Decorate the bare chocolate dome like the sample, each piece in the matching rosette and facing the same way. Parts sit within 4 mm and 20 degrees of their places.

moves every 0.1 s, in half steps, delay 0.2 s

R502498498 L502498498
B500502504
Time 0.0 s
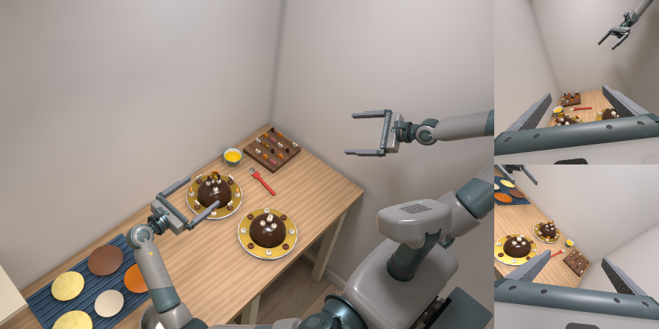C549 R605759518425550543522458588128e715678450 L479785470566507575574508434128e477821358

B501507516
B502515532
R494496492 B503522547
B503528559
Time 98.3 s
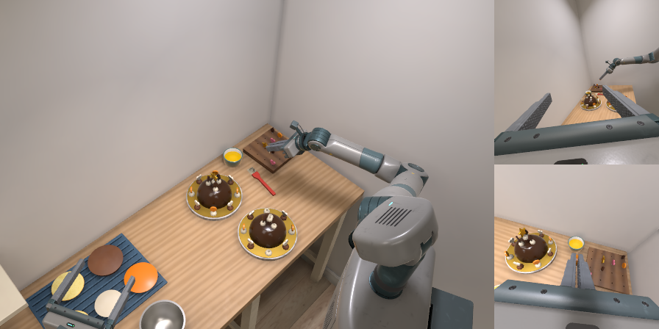C549 R539813547438566543557500582005e656777482 L426752377527507596596508473128e474787275

R498500340498468500500
R498506340498468500500e538504462
R498514340498468500500e534504462
R500522340498470498500e532506462
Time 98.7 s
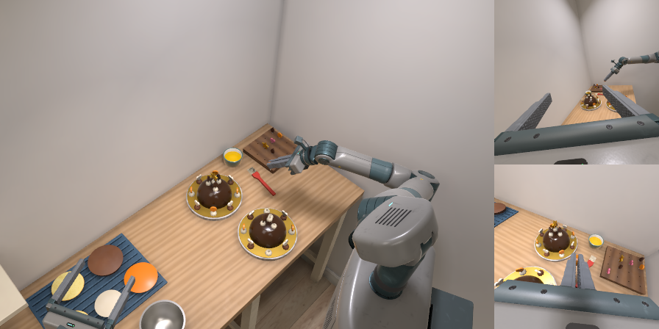C549 R539813523432566533543500590005e664778475 L426752377527507596596508473128e473787275

R500530342500470498500e526512463
R501536344500470498500e522516463
R501544346500470500500e518518463
R499550350498470500500e516522461
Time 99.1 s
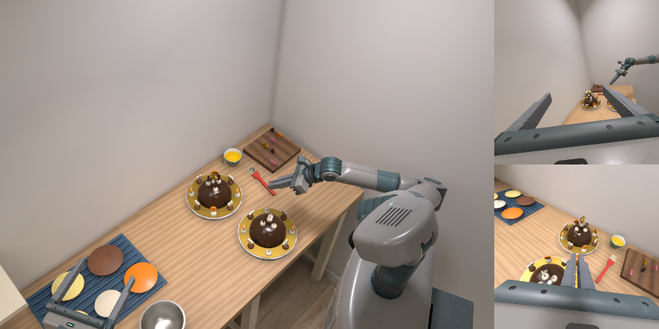C549 R538816499429567522529499596005e669779468 L426752377527507596596508473128e474787275

R499560354498470500500e510524461
R501570360498470500500e504526462
R502582370498472498500e504532460
R502592382498476498500e500536458
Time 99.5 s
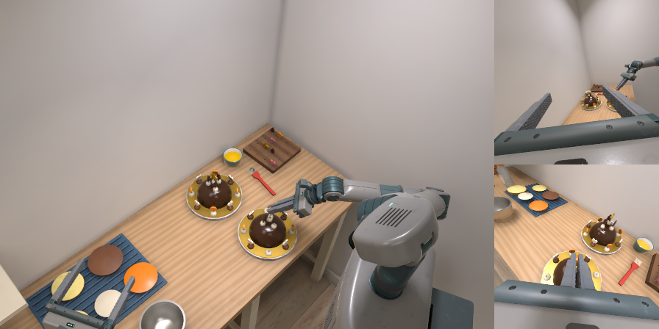C549 R538823479427567512515500599005e672783462 L426752377527507596596508473128e473787275

R501592404500482500500e496538458
R501588428500488500500e494536462
R502572456500492500500e493528472
R501552476
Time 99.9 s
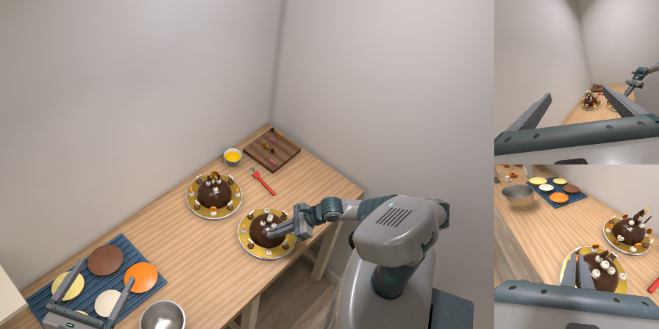C549 R538837460426568502502500600005e673788454 L426752377527507596596508473128e473787275

R501532488
hold
hold
hold
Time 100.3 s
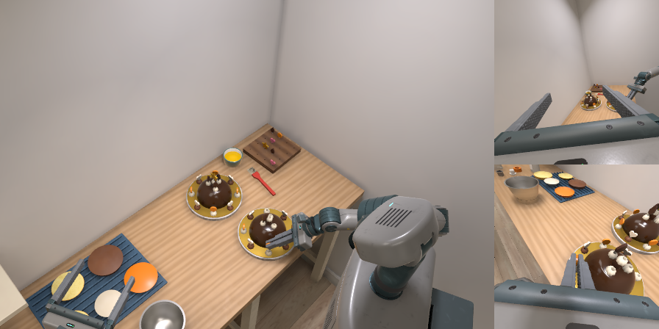C549 R538847455426567499499500600005e672792450 L426752377527507596596508473128e473787275

hold
hold
hold
R502498500
R502500502
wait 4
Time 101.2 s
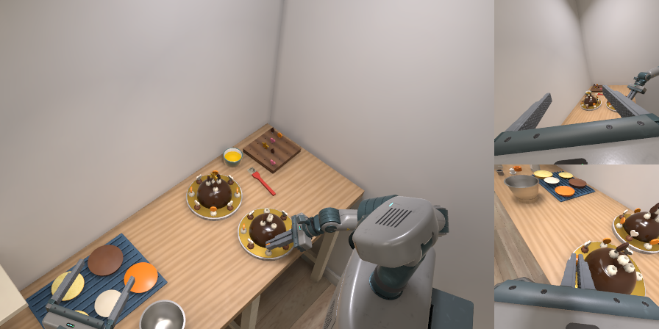C549 R538848455426568499499500600005e672792450 L426752377527507596596508473128e473787275

R502502498
R502508498
R502512498
R502514500
R502514500
R502514500
